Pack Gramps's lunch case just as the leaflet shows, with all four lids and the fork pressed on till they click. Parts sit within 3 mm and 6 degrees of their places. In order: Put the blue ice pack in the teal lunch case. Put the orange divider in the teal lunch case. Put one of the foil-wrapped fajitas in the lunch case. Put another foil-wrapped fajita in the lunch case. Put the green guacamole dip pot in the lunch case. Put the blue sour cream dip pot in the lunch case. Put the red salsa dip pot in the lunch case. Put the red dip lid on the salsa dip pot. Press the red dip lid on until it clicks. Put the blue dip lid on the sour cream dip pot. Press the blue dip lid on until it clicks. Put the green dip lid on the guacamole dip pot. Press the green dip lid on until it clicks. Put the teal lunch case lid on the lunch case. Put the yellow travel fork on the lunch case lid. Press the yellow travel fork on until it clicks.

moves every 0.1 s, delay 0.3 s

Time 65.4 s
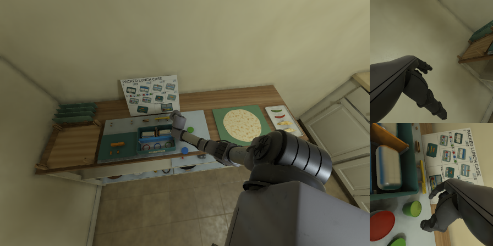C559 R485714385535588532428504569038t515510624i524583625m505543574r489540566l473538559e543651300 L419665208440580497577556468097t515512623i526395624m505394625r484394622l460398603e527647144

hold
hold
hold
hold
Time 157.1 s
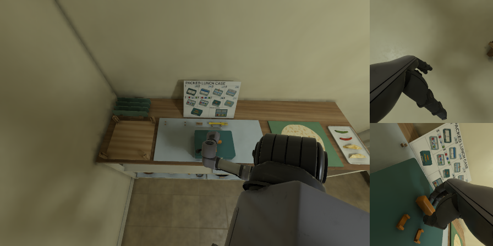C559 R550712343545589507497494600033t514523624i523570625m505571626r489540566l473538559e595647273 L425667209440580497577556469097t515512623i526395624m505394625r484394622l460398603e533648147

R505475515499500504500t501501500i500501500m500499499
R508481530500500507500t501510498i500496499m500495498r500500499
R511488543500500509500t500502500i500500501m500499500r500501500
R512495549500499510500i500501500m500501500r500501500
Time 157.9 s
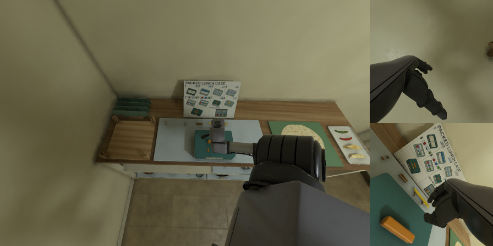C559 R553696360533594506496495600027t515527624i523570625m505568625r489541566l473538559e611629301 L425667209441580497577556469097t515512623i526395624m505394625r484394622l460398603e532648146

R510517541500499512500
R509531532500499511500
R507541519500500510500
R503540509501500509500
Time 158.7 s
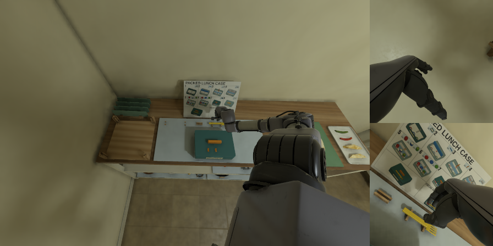C559 R560712391503600505498495600028t515526624i522568625m505568625r489540566l473538560e610618319 L425667209440580497577556469097t515512623i526395624m505394625r484394622l460398603e533648147

hold
hold
R500500500
hold
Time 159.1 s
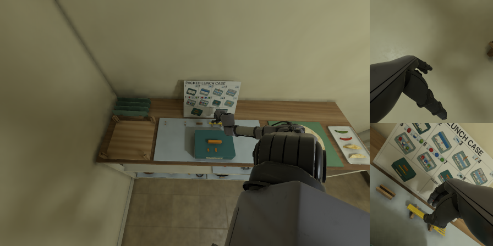C559 R560719390500600506497494600028t515526624i522568625m505568625r489540566l473538560e607626313 L425667209440580497577556469097t515512623i526395624m505394625r484394622l460398603e533648147

R500503500
R500509500500501501500
R500516500
R500521500
R500520500
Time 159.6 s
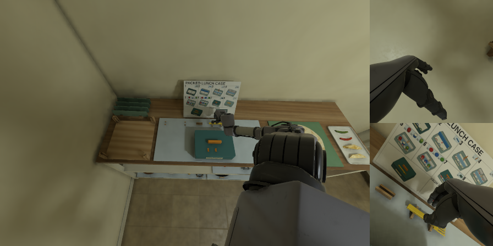C558 R560720390500600506497494600028t515526624i522568625m505568625r489540566l473538560e607627313 L425667209440580497577556469097t515512623i526395624m505394625r484394622l460398603e533648147

R500517500
R500512500t500503500i500497500m500496500
R500506500t500505500i500495500m500495500
R500502500m500495500
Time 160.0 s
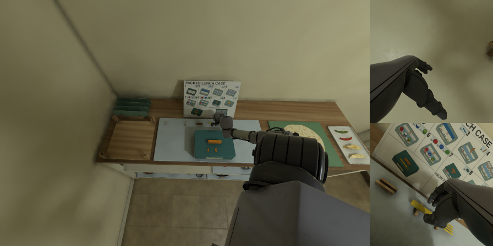C559 R560728390499600506498494600028t515526624i522568625m505568625r489540566l473538560e601633310 L425667209440580497577556469097t515512623i526395624m505394625r484394622l460398603e533648147

Rt500504500i500495500m500495500
Rt500503500i500495500m500495500
Rt500503500i500495500m500495500
Rt500504500i499495500m500495500
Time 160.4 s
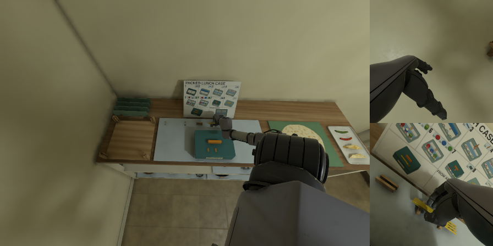C559 R560731390499600506498494600018t515530624i522564625m505563625r489540566l473538560e599636309 L425667209440580497577556469097t515512623i526395624m505394625r484394622l460398603e533648147

Rt500499500i499494500m500494500
Rt500506498i500496498m500497498r500500499
Rt502520493i499491496m500492495r500500497l500500498
Rt504534485i499487493m500488492
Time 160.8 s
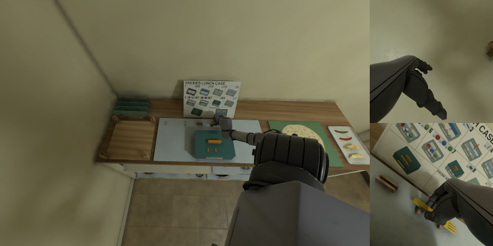C559 R560731390499600506498494600011t515532625i521559626m505558626r489540566l473538560e599636309 L425667209440580497577556469097t515512623i526395624m505394625r484394622l460398603e533648147

Rt505534484i499485493m500486492r500500497l500500497
Ri499484493m500485492r500500497
R500493500t504532485i499483493r500500497l500500498
R500482500r500500497l500500498
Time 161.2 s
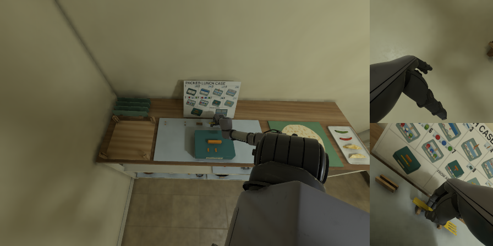C559 R560731390499600506498494600008t515534624i521558625m505557625r489540564l473538558e599636309 L425667209440580497577556469097t515512623i526395624m505394625r484394622l460398603e533648147

R500468500r500500497l500500498
R500457499
R498451493500500499500r500501497l500501498
R496451485
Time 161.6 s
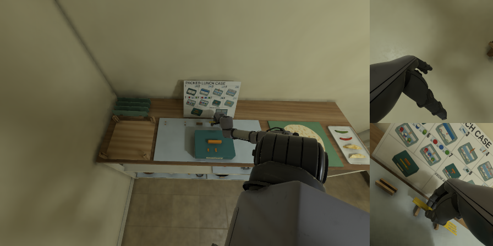C559 R560726390499600506498494600008t515535624i521558625m505557625r489540560l473538555e601633310 L425667209440580497577556469097t515512623i526395624m505394625r484394622l460398603e533648147

R492460472
R489475460r500502499l500501498
R487488450
R487497448
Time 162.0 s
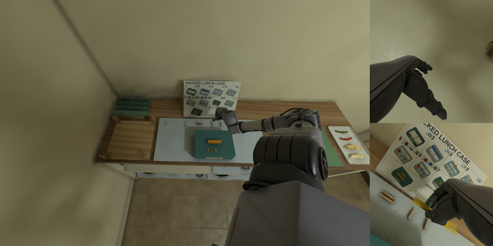C559 R559705386500600507498493600008t515535624i521558625m505557625r488541557l473539553e613612321 L425667209440580497577556469097t515512623i526395624m505394625r484394622l460398603e532648147

R487500447
R486501448500499500500
R486500447
R487501447
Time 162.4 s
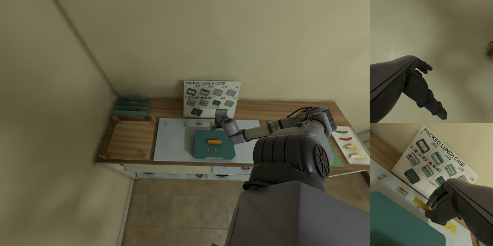C558 R554701366500600507498494600008t515535624i521558625m505557625r488543556l472539551e618606318 L425667209440580497577556469097t515512623i526395624m505394625r484394622l460398603e533648147

R487503449
R487508451
R489515461
R494521478
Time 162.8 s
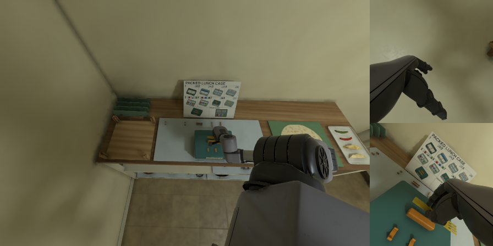C559 R549701343500600507497493600008t515535624i521558625m505557625r488543556l472539551e621623290 L425667209440580497577556469097t515512623i526395624m505394625r484394622l460398603e533648147

R499518494
R501510499
hold
hold
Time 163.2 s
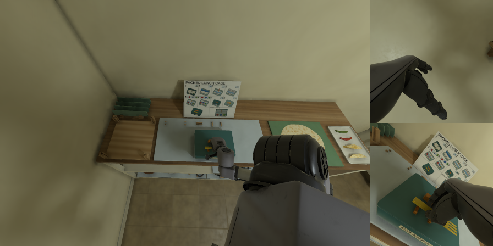C559 R545707330500600507497493600008t515535624i521558625m505557625r488543556l472539551e613633264 L425667209440580497577556469097t515512623i526395624m505394625r484394622l460398603e533648147

hold
R500501500
R500503499499500501500
R500505499498499501500
R501505499
